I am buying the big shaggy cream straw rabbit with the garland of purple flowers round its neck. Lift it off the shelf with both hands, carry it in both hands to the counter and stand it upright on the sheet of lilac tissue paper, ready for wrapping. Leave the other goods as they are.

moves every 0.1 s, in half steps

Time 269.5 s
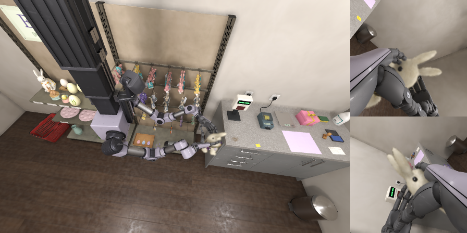C553 R575722377534490593592523469096t514497624i530643597m505653602r480646597l456622586e467771354 L576724385487491401404477514096t515512623i528380614m505374621r485409623l458386594e480757435

Rt500496499 Lr501507503
Rt499496500 Lr500501501
Lr499495499 B499500500
Rt500500501 Lr499491497 B502499500
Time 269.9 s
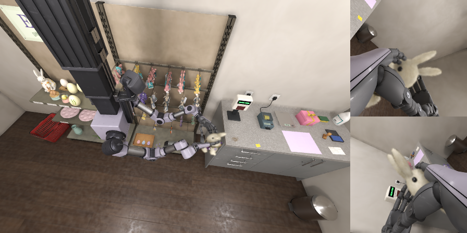C553 R574723377534490593592524469096t513493624i530643597m505654602r480646597l456622586e468771354 L575724385488491401404477514096t515512623i528380614m505373621r486412624l458386594e481757435

Rt501505500 Lr499492496 B503499500
Rt501507500 Lr499493496 B504500500
Rt501504500 Lr499491496 B504500500
Rt499494499 Lr499491498 B505499500
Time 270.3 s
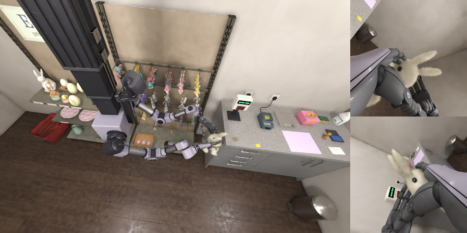C553 R576723377534490594592523469096t514498624i530643597m505654602r480646597l456622586e470771354 L577724385488491401404477514096t515512623i528380614m505373621r485405619l458386594e482757435

Rt499494500 Lr499493500 B505499501
Lr500500503 B506499501
Rt501504500 Lr501507504 B506499501
Rt501509500 Lr501508504 B507499500
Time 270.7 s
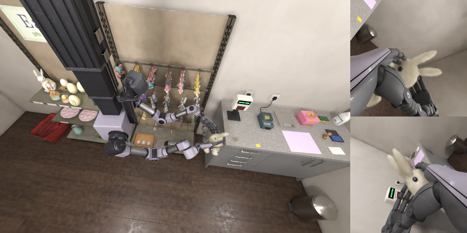C553 R578723377534490594592523469096t514493624i530643597m505654602r480646596l456622586e472771354 L579724385488491401404477514096t515513623i528380614m505374622r485406621l458386594e485757435

Rt501506500 Lr501508504 B507499500
Rt499496499 Lr500503502 B507499501
Rt499494500 Lr500497499 B508499501
Rt499494500 Lr499492496 B509499501
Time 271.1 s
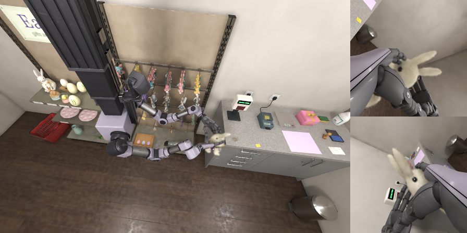C553 R582723377534490594592524469096t514494624i530643597m505654602r480646596l456622586e476771353 L583724385488491401404477514096t515512623i528380614m505374622r486412624l458386594e488757435

Rt500499500 B509499501
Rt501505500 Lr499493496 B509499501
Rt501507500 Lr499491496 B509499501
Rt500501500 Lr499490497 B510498501
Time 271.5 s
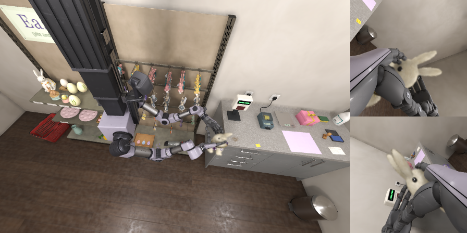C553 R586723377533490594592523470096t514498624i530643597m505654602r480646596l456622586e480771353 L587724385488491401404477513096t515512623i528380614m505373621r485405619l458386594e492757434

Rt499494499 Lr499492500 B510498501
Rt499494499 Lr500500503 B510499501
Rt500498500 Lr501507504 B510499501
Rt500503501 Lr501508504 B511498501
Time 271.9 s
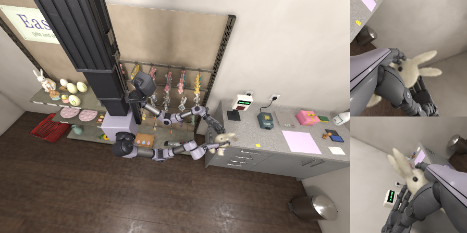C553 R590723377533490594592523470096t514493624i530643597m505654602r480646596l456622586e484771353 L591724385489491401404477513096t515512623i528380614m505374622r485408622l458386594e496757434

Lr501508504 B511498501
Rt501504500 Lr500504502 B511499501
Lr500498500 B510499501
Rt500501500 Lr499491496 B511498501
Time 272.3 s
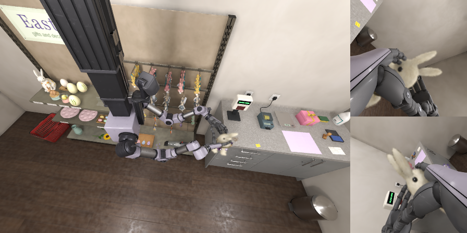C553 R595723377533490594593524470096t514497624i530643597m505654602r480646596l456622586e489771352 L596724385489491401404477513096t515512623i528380614m505374622r486412624l458386594e501757433

Rt499496500 Lr499492496 B511498501
Lr499493496 B511499501
Rt500499500 Lr499491496 B511499501
Rt501505500 Lr499491497 B510498501
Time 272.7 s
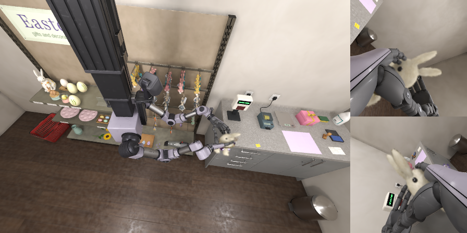C553 R600723377532490594593523471096t514494624i530643597m505654602r480646596l456622586e494771352 L601724384489491401404477513096t515513623i528380614m505373621r485405619l458386594e505757433

Lr499492500 B510498501
Rt500501500 Lr500501503 B510499501
Rt499495499 Lr501507504 B510499501
Lr501508504 B510499501
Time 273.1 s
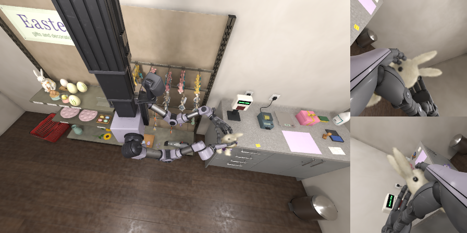C553 R604723376532490594593523471096t514495624i530643597m505654602r480646596l456622586e499771351 L605724384489491401403477512096t515512623i528380614m505374622r485408622l458386594e510757433

Rt500497500 Lr501508504 B510498501
Rt500500501 Lr500504503 B509498501
Rt501503501 Lr500498500 B509499501
Rt501506500 Lr499491496 B508499500
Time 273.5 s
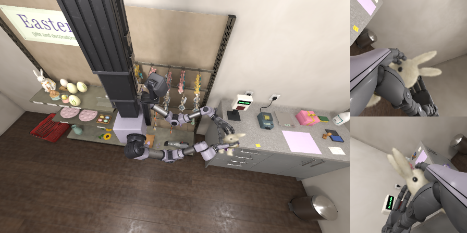C553 R608723376532490594593523471096t514494625i530643597m505654602r480646596l456622586e503771351 L609724384490491401403477512096t515512623i528380614m505374622r486412624l458386594e514757432

Rt501506500 Lr499492496 B508499500
Rt500499500 Lr499492496 B507499501
Rt499494499 Lr499491496 B507499501
Lr499491497 B506499501
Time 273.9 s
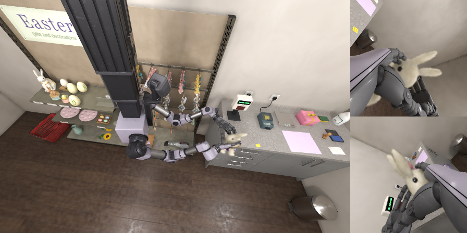C553 R612723376532490594593523471096t514494624i530643597m505654602r480646596l456622586e506771351 L612724384490491401403477512096t515512623i528380614m505373621r485405619l458386594e517757432

Rt500500499 Lr499492499 B506499500
Rt500503500 Lr500498502 B505499500
Rt500502501 Lr501506504 B505500500
Rt500498500 Lr501508504 B504500501
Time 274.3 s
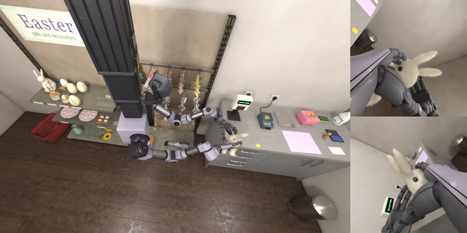C553 R614723376532490594593523471096t514495624i530643597m505654602r480646596l456622585e509771350 L615724384490491401403477512096t515512623i528380614m505374622r485407622l458386594e519757432

Rt500498500 Lr501508504 B504499501
Rt500501500 B503499500
Lr500499501 B502500500
Lr499493498 B502500500
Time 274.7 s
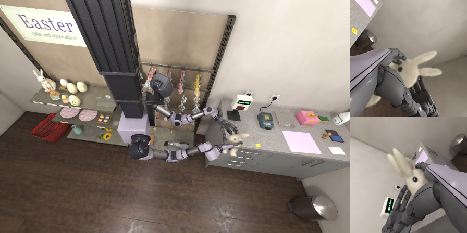C553 R615723376532490594593523472096t514495624i530643597m505654602r480646596l456622586e510771350 L616724384490491401403477512096t515512623i528380614m505374622r486413625l458386594e520757432

Lr499492496
Lr499492496
Lr499493495 B508499501
Rt500499500 Lr499491496 B522497502
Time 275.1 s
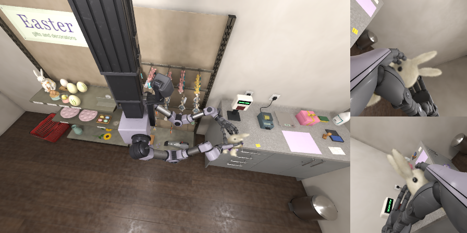C553 R616723376531490594593524472096t514496624i530643597m505654602r480646596l456622586e511771350 L616725384490491401403477512096t515512623i528380614m505374621r485407620l458386594e522757432

Lr499492499 B537495504
Rt501500500 Lr500498502 B548493505
Rt500501500 Lr501507504 B553493505
Lr501507504 B549493504
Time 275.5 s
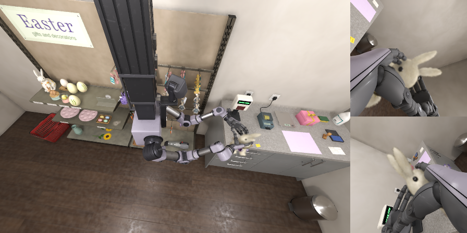C553 R636723376530490595593523473096t514495624i530643597m505654602r480646596l456622585e531771349 L636724384492491401403477510096t515512623i528380614m505374622r485405620l458386594e540757430

Lr501508504 B539495504
Rt500499500 Lr501505503 B526497503
Lr500500501
Lr499493499
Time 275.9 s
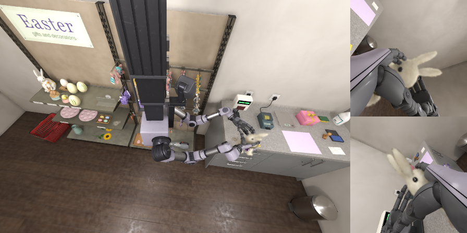C553 R649722376529490595594523474096t514495624i530643597m505654602r480646596l456622586e544771348 L649724384492491401403477510096t515512623i528380614m505374622r486413624l458386594e552757430

Rt500501500 Lr499491496 B498500500
Lr499492496 B501499500
Lr499493496 B503499500
Rt500499500 Lr499491496 B504500500
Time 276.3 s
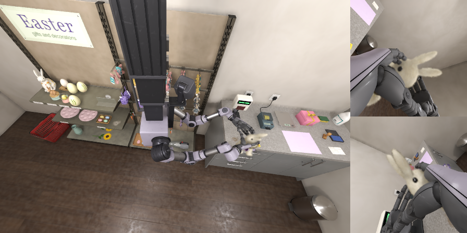C553 R648723376529490595594523474096t514496624i530643597m505654602r480646596l456622585e544771348 L649724384492491401403477510096t515512623i528380614m505373621r485406620l458386594e552757430

Rt500499500 Lr499491498 B504500500
Lr499494501 B504499500
Rt500501500 Lr500503504 B505499501
Lr501507504 B505499501
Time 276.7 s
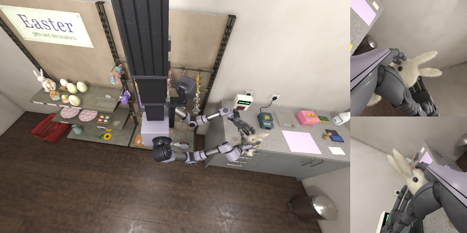C553 R650723376529490595594523474096t514496624i530643597m505654602r480646596l456622585e546771348 L651724384492491401403477509096t515512623i528380614m505374622r485406621l458386594e554757430

Lr501508504 B506499500
Rt500499500 Lr501507503 B506499500
Lr500502502 B507499501
Rt500499500 Lr500495499 B507499501
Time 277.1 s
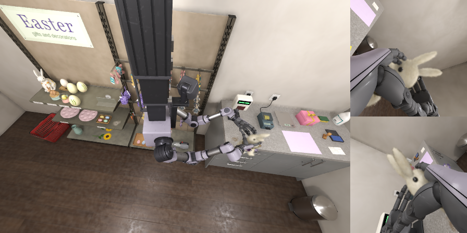C553 R653723376529490595594523474096t514495624i530643597m505654601r480646596l456622586e548771348 L653724384493491401403477509096t515512623i528380614m505375622r486413625l458386594e557757429

Rt500501500 Lr499492496 B508499501
B508499501
Lr499493496 B508499501
Rt500499500 Lr499490496 B509499501
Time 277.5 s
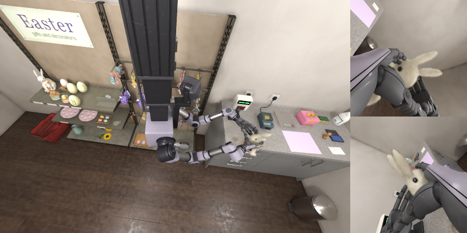C553 R656723376529490595594523474096t514496624i530643597m505654602r480646596l456622586e552771348 L657724384493491401403477509096t515512623i528380614m505374621r485408621l458386594e560757429

Lr499490497 B510499501
Rt500499500 Lr499492500 B510499501
Rt500501500 Lr500500503 B510499500
Lr501507504 B510498501
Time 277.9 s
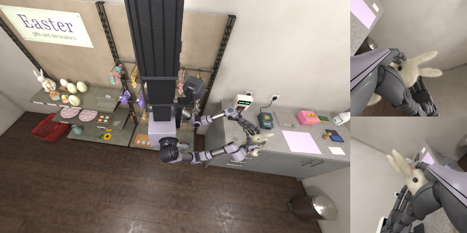C553 R661723376529490595594523474096t514495624i530643597m505654601r480647596l456622585e556771347 L661724384493491401403477509096t515512623i528380614m505373621r485404620l458386594e564757429

Lr501508504 B510498501
Rt500499500 Lr501508504 B510498501
Lr500503502 B511499501
Rt500499500 Lr500497500 B511499501
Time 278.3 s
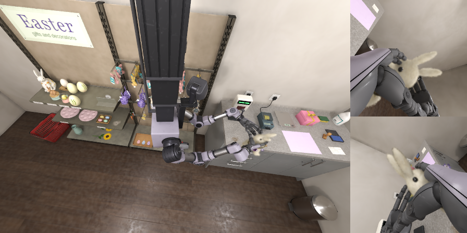C553 R666723376528490595594523475096t514495624i530643597m505654601r480646596l456622586e561771347 L666724384493491401403477508096t515512623i528380614m505374622r486413625l458386594e569757429

Rt500501500 Lr499490496 B511499501
Lr499492496 B510498501
Lr499493496 B511498501
Rt500499500 Lr499491496 B511498501
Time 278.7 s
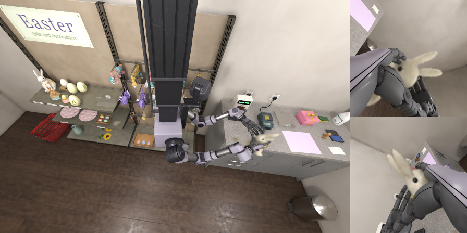C553 R670723376528490595594523475096t514496624i530643597m505654602r480646596l456622586e566771347 L670724384494491401403477508096t515512623i528380614m505373621r485408621l458386594e573757429

Rt500499500 Lr499491497 B511499501
Lr499492500 B511499501
Rt500501500 Lr500500503 B510499501
Lr501507504 B510498501
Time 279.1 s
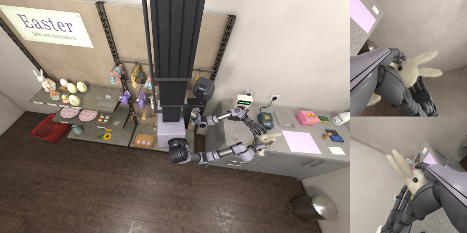C553 R675723377528490596594523475096t514496624i530643597m505654602r480647596l456622585e571771347 L676724385494491401403477508096t515512623i528380614m505373621r485405621l458386594e578757429

Lr501508504 B510498501
Rt500499500 Lr501508504 B510499501
Lr500503502 B510499501
Rt500499500 Lr500497500 B509499501
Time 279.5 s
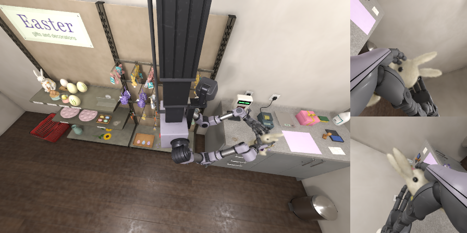C553 R680723377527490596594523476096t514495624i530643597m505654602r480646596l456622586e575771347 L680724385494491401403477508096t515512623i528380614m505374622r486413625l458386594e582757428

Rt500501500 Lr499490497 B509499501
Lr499492496 B509499501
Lr499492496 B508498501
Rt500499500 Lr499492496 B507498500
